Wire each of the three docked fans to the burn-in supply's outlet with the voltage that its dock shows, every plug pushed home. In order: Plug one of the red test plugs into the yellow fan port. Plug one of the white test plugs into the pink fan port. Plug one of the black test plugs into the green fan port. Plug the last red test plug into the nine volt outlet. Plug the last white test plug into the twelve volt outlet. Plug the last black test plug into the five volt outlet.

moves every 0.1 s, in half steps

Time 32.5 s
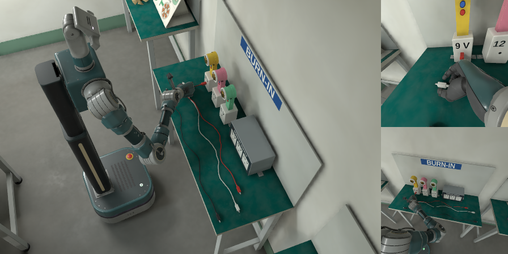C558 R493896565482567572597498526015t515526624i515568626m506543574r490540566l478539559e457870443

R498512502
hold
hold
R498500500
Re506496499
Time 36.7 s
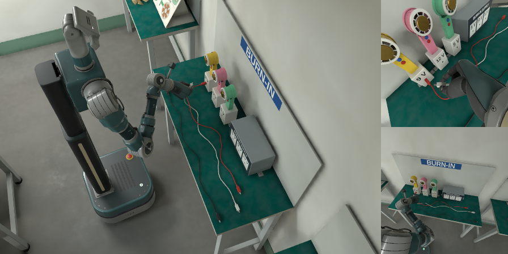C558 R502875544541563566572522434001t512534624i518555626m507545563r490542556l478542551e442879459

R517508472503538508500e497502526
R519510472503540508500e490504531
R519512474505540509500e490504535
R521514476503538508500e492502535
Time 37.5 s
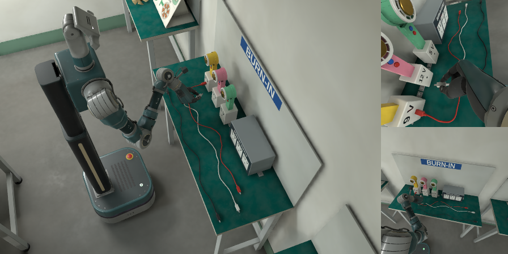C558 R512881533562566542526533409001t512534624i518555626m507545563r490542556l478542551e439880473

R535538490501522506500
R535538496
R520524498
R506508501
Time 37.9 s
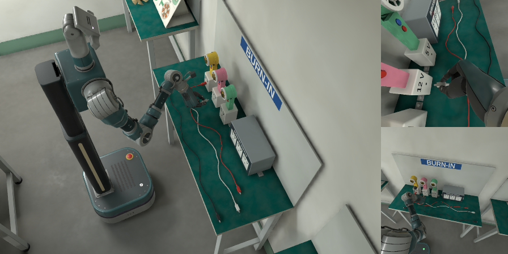C558 R519888531564568536516534407001t512534624i518555626m507545563r490543556l478542551e440879475

hold
hold
hold
R511498505500506500500
R523496511500512500500
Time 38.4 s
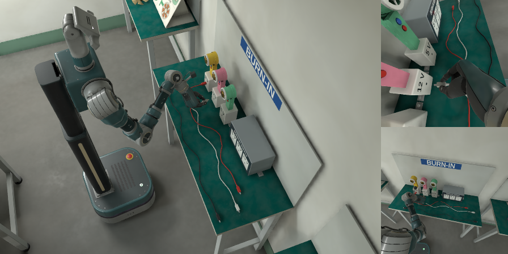C558 R519888531565568535515534407001t512534624i518555626m507545563r490543556l478542551e440879476

R527496513500510500500
R521498510
R515500506
R511498505
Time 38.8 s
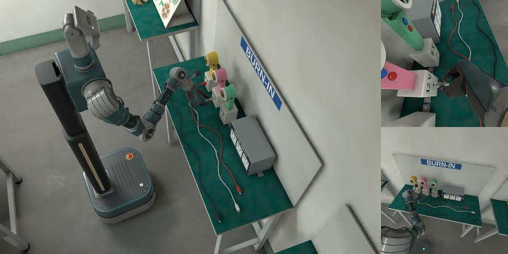C558 R525888533566568532511534407001t512534624i518555626m507545563r490543556l478542551e443877480

R509498507500504500500e520490504
R509498509500506500500e526488505
R507498509500504500500t507524490
hold
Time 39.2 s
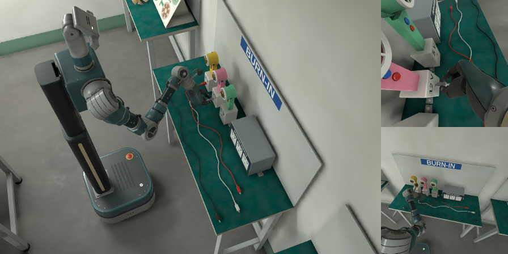C558 R526888534566568530508534406000t511535624i517556626m507545563r490543556l478542551e446875481

hold
hold
R502500504501504488500t508527489i504470485
R501500506503510476500t508528488i505469484
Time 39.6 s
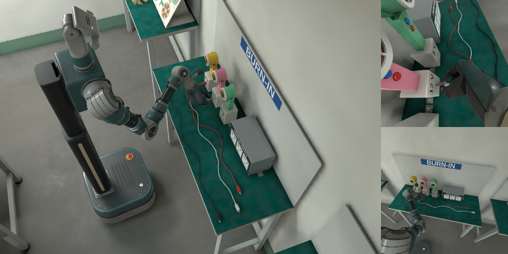C558 R526888534568567530507534406000t512535624i517556626m507545563r490543556l478542551e446875481

R501502508506514468500
R501500508506514466500t509529488
R503500508506514466500
R505500509504512468500t507529488e507498495
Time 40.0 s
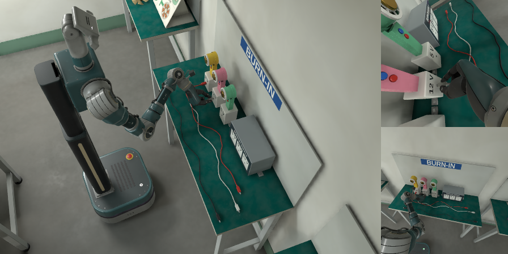C558 R526888535583551524505535407000t511535624i516556626m507545563r490543556l478542551e442877481

R509498509502510480500e522492499
R515496510501508492500e529486507
R517494512500508498500e524486517
R518496514500506500500e522486519
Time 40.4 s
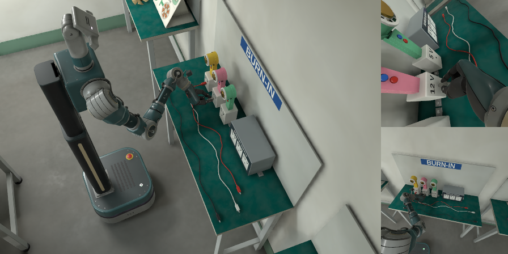C558 R527888535588544518501535406000t506537623i516556626m507545563r490543556l478542551e446875482

R517498512
hold
hold
R513498512500502498500
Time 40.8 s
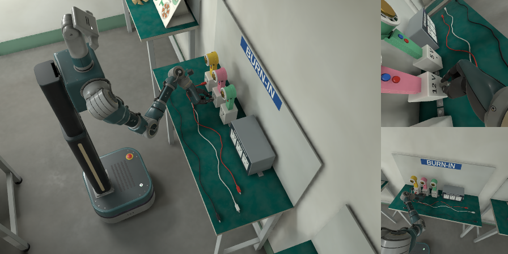C558 R528888535588545516499535406000t506537623i516556626m507545563r490543556l478542551e447874483

R515498512500504500500
R516498514
R515500512
R507500505502494496500
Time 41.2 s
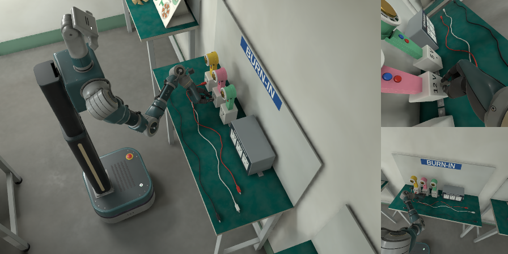C558 R528887536588546514497535406000t504539622i516557626m507545563r490543556l478542551e448874485

R500502500503490494500
R494504497503484492500
R491504495503480492500
R490502497
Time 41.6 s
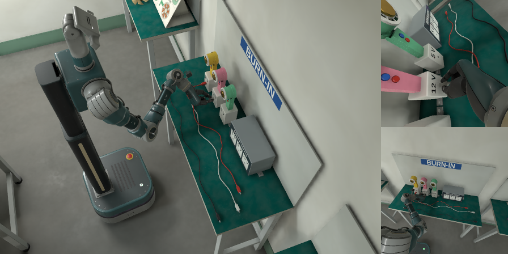C558 R528888535588542524508536407000t506537623i516556626m507545563r490543556l478542551e446876478

R492500499500492498500
hold
hold
R498498502t512527489i506469485
R502498502t511519493i504479490m500500502r500499502l500499501
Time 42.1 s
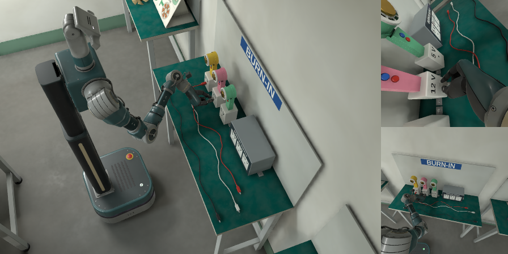C558 R528888535587542525510536407000t506537623i516555626m507545563r490543556l478542551e446877476

R502498502t510502499i501498497m500500504r500496504l501499503
R500496502t509490501i499511499m500497508r500498508l501497506
R493480493t510489501i499513499m500499508r500499507l501498507
R484466484t507489501i499513500r500500506
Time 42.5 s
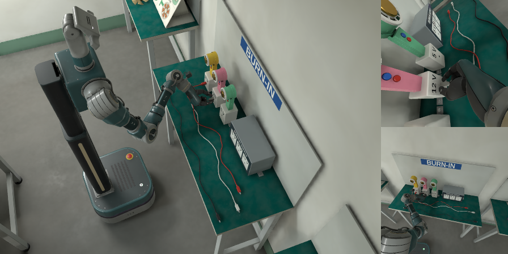C558 R528886535587542526510536407009t514529624i516564625m507543571r490540563l479539557e446877476

R474464481497488508500t501496500i499506500m499501503
R469470488496476518500t499499500i499501500l500500501
R466476496495468522500i500498500m500500501
R466482502495466522500t499501500m500500501
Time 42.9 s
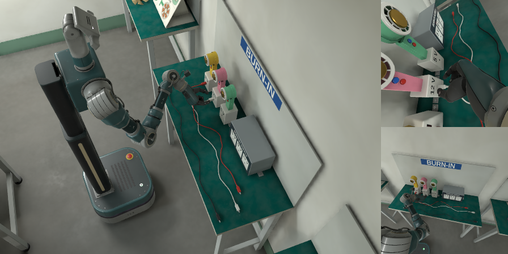C558 R522881533579550536519536409017t515525624i515569625m506544574r490540566l479539559e445878471

R463486506498466520500
R461488508500464518500e500502468
R457490509502464516500e500502466
R454492511502462514500
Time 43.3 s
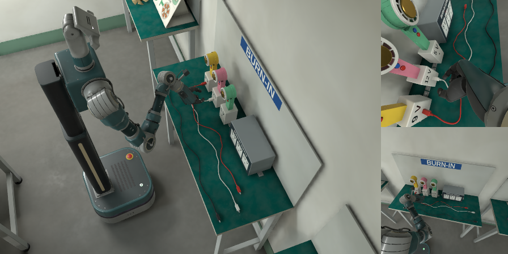C558 R515879534563559551534538414015t515525624i515569625m506543574r490540566l479539559e444879464

R452494515503462512500
R448498516503460510500
R446500518503460506500
R446502518506460503500e491500453
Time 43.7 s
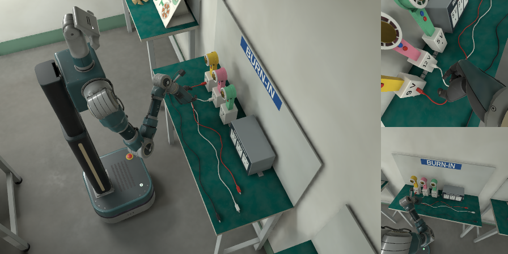C558 R505878538542562566552544426015t515525624i515569625m506543574r490540566l479539559e442879458

R447504520506460499500e494498449
R447504520505460495500e494496449
R449506520503460490500e494494451
R449508520503462488500e496492451
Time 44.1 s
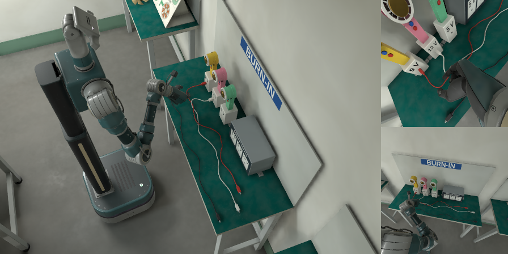C558 R492879542521559578573544447015t515525624i515569625m506543574r490540566l479539559e440879448

R453510521504462486500
R455508519502462486500
R458510517500462484500
R460510517500464482500
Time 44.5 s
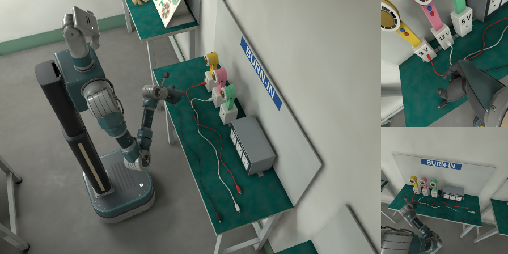C558 R484881546508557582586537466015t515525624i515569625m506543574r490540566l479539559e440877439

R464512518498466480500
R466510516497466477500e518484468
R470510517497466477500e524482471
R472510515497466477500e523480475
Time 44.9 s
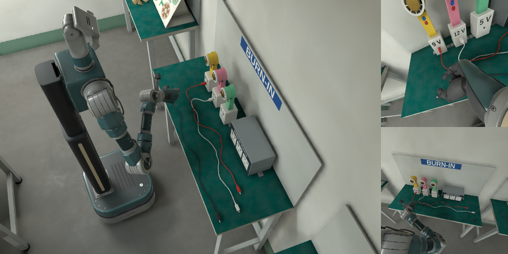C558 R476883550495558581597521491015t515525624i515569625m506543574r490540566l479539559e443874433

R474512513495468477500e523482478
R475514511493468477500
R478514514493468477500
R480516512492468479500
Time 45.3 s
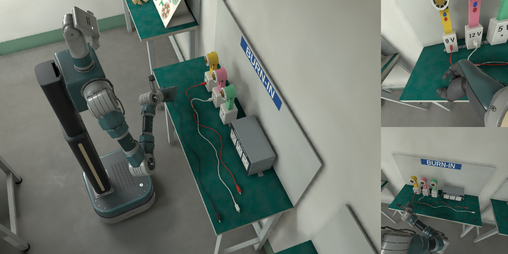C558 R472886552488563577599508510015t515525624i515569625m506543574r490540566l479539559e447871430

R481522510494476483500
R481528508495486489500
R485522506
hold
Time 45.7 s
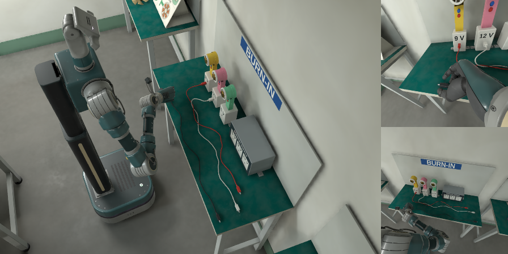C558 R468891554484567572597498524015t515525624i515569625m506543574r490540566l479539559e448870430

hold
hold
hold
R508512503500494498500
R517522506500488498500
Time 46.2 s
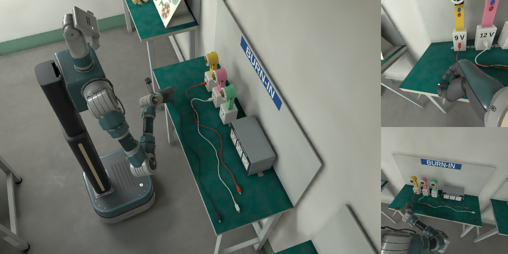C558 R468891554484567572597498524015t515525624i515569625m506543574r490540566l479539559e449870430

R518528504500490500500
R508524503
R500520500
R496512502
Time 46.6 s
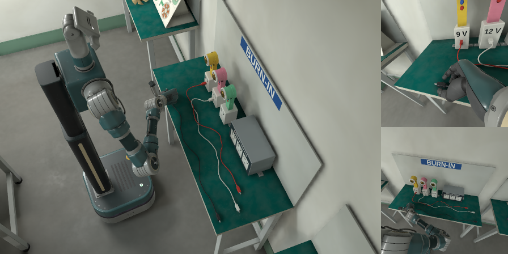C558 R471897554480567571596498529015t515525624i515569625m506543574r490540566l479539559e451869429

hold
hold
hold
Rt500504500i500497500
R500498500
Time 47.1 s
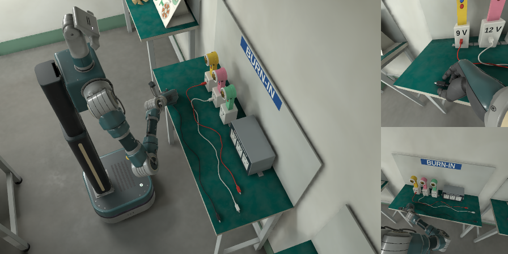C558 R471898554480567571596498529014t515526624i515568625m506543574r490540566l479539559e450869429

Ri500497500
Rt500503500i500496500
Rt500503500
Rt500503500i500496500
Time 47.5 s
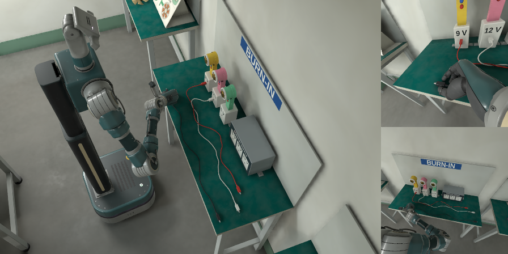C558 R471898554480567571596498529008t515530624i516564625m506543574r490540566l479539559e450869429

Rt500503500i500496500
Rt500503500i500496500
Rt500503500i500496500
Rt500503500i501496500
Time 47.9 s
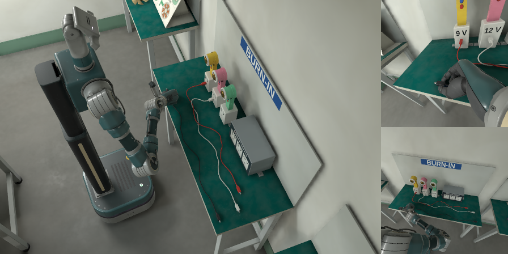C558 R471898554480567571596498529003t515533624i516560625m506544574r490540566l479539559e450869429

Rt500503499i500496499r500500499
Rt501512496i502488495m500500497r500500498l500501498
Rt502520492i503481491r500500497l501500497
Rt502521491i504480491m500500497r500500497l501500497
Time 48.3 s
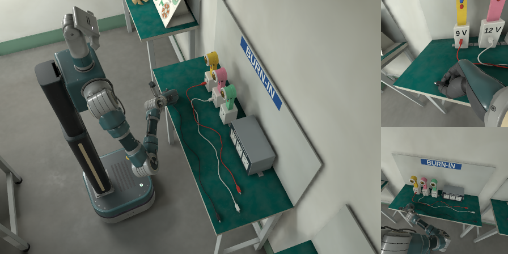C558 R471898554480567571596498529001t515535624i516557625m506544572r490540564l479539558e450869429

Rt502521492m500500497r500500497l501500497
Rm500500497r500500497
Ri499480491m500500497r500500497l500500498
Rm500500497r500500497l500500498
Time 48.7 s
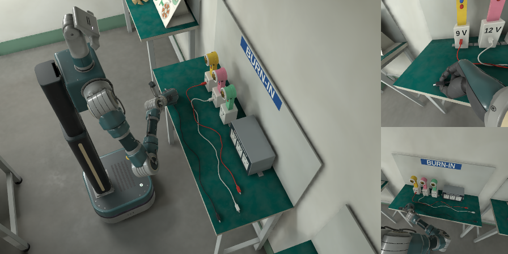C558 R471898554480567571596498529000t513537623i522557625m506544569r490540561l479539555e450869429

hold
Rm500500497r500501497l500501498
hold
Rm500500497
hold
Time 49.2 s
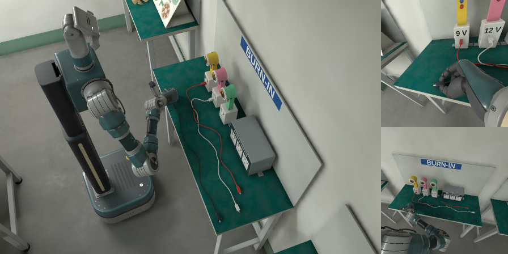C558 R471898554480567571596498529000t512537623i523556625m506544564r491540557l479540552e450869429

Rm500501498r499501499l500501499
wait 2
R498478500500502498500r500502499e508494497
R498454496502508498500e506494497
R503440492504520496500
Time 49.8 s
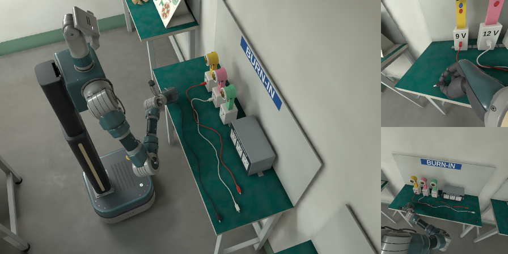C558 R471894554482567572596497527000t511537623i523556625m506545562r490543556l478541551e451868429

R504444486506532497500
R506450483511538495500
R510456479513540495500
R515462478513540495500
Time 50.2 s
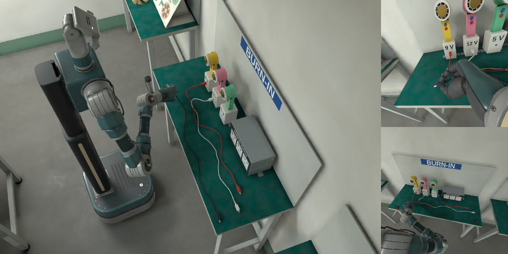C558 R474883550501562578600494503000t510538623i523556625m506545562r490543556l478541551e441873430

R519466474513540495500e448522512
R522470470512538497500
R524474467514538500500
R528476465514538500500
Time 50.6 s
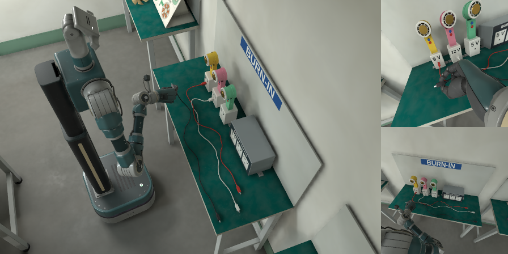C558 R479877545521556580598493480000t510538623i523556625m506545562r490543556l478541551e431877433

R531480461514540502500
R535484458514538504500e466510512
R540488454513538506500e475508511
R544492453513538508500e480506512
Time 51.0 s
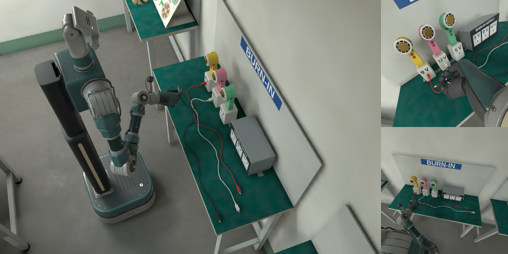C558 R486873537541549577589498454000t510538623i523556625m506545562r490543556l478541551e424879435

R546496451515538510500e482508516
R548500449513536514500e488508519
R552502448512536516500e495508522
R554506450510534519500e501506526
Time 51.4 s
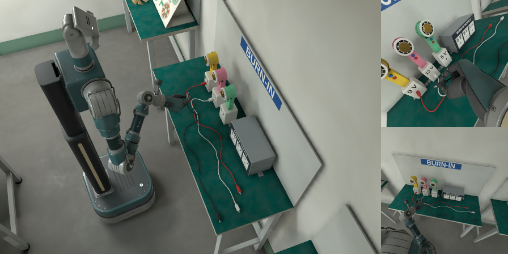C558 R498873524557546568572512432000t510538623i523556625m506545562r490543556l478541551e421881439

R556510450510534521500e508506531
R556514452507532523500e516506536
R556518454505532525500e522506539
R555520458503530527500e529504546
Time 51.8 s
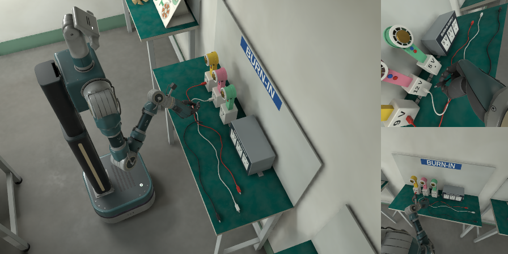C558 R508875515563550559555525420000t509538623i523556625m506545562r490543556l478541551e424882446

R553524464501530528500e539500545
R558532467499526526500e551494530
R562540469498522520500e548492522
R555544478499514512500e533494512
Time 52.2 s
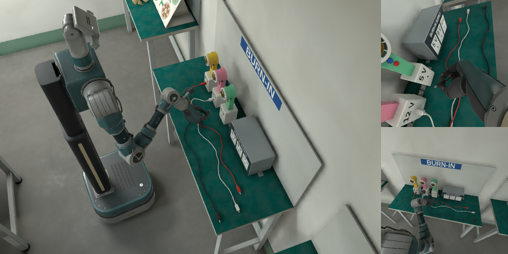C558 R522883506563563546531534411000t509538622i523556625m506545562r490543556l478541551e433881452

R539540491
R520524498
hold
R498500502
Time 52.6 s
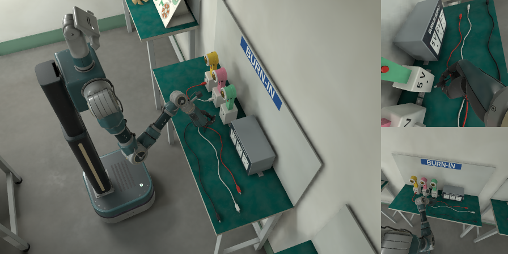C558 R528888505563564545528535411000t509538622i523556625m506545562r490543556l478541551e435881453

hold
hold
R498498502500506500500t507516495i496484493e508498503
R498498504500512500500t507514495i495485494e513496506
R498498504500516500500t507513496i496486494e517496508
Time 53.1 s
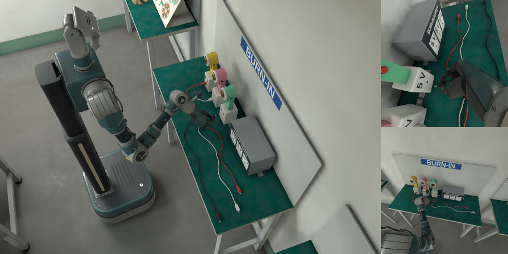C558 R528888505564564542524535410000t509537623i518557625m506545562r490543556l478541551e436881453

R496498504500516500500t507513496i500486494e515496512
R496498502500516500500i503485495
R496498504500514500500t506513496
Ri502486495
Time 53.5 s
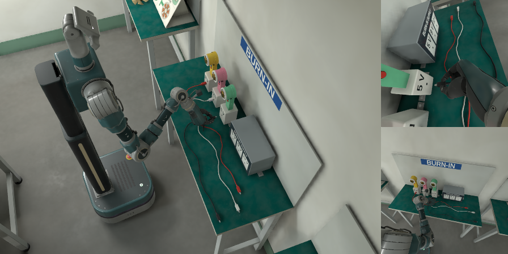C558 R528888505568564535515535408000t511536623i517558626m506545562r490543556l478541551e438880456

hold
R498500500
Rt504513496
hold
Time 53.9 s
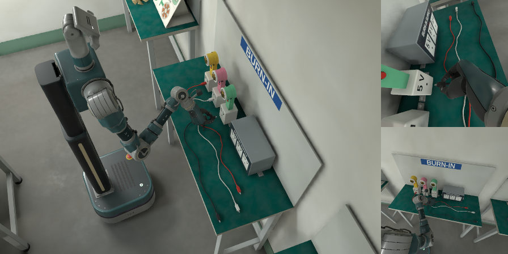C558 R528888505568564534514535407001t512536624i516558625m506545562r490543556l478541551e438880457

hold
R511496507497510506500
R525494513497518512500
R530492516497516512500
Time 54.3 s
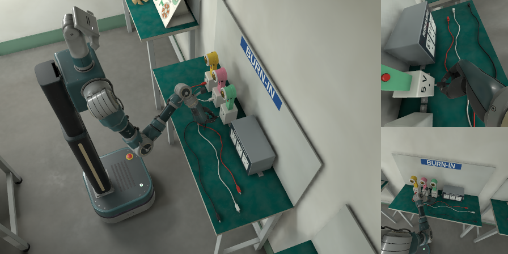C558 R531888506567568529505534406001t512535624i516558625m506545562r490543556l478541551e441879462

R523496511e530488522
R513496506
R510498503
R509498507500502500500
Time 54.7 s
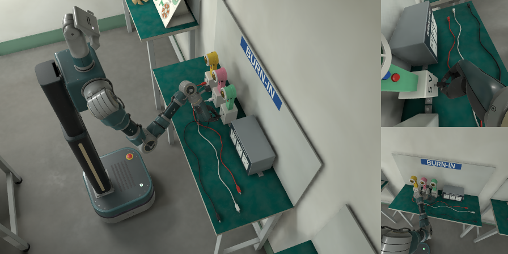C558 R534888507567569527503534406001t511536624i516558625m506545562r490543556l478541551e446878465

R509498509500504502500
R507498509
R505498505500502500500
hold
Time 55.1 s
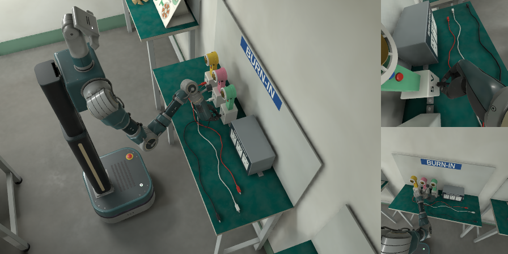C558 R535887508567570525500534406000t511536623i516558625m506545562r490543556l478541551e447877468

R502500502
hold
R502502502501502492500t506519494i504480492m500500501
R502502504502508482500t507526489i505473487
